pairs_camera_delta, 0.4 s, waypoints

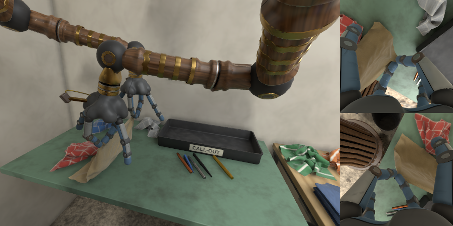R -226 97 562, -27 87 41, 48 -24 84, 0, tips 0 -10 176, 115 0 177, 0 8 174, -116 0 177. L -159 9 798, -6 93 36, 25 -34 91, 0, tips 0 11 176, 116 0 177, -1 -9 175, -127 0 173. Base. Camera 485, 6 -93 -36

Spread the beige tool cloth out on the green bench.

R: position x=+28 y=+31 z=+3 rotation rx=+0.4 ry=-0.4 rz=+1.3 thumb thumb_x=+0 thumb_y=+4 thumb_z=-2 index index_x=+0 index_y=+0 index_z=+0 middle middle_x=+0 middle_y=-5 middle_z=-4 ring ring_x=+0 ring_y=+0 ring_z=+0 | L: position x=+29 y=+30 z=+3 rotation rx=+0.4 ry=-4.2 rz=-1.8 grip=-1 thumb thumb_x=+0 thumb_y=-3 thumb_z=-2 index index_x=+0 index_y=+0 index_z=+0 middle middle_x=+2 middle_y=+7 middle_z=-4 ring ring_x=-3 ring_y=+0 ring_z=-2 | base forward=+0 left=-1 turn_left=+0.0
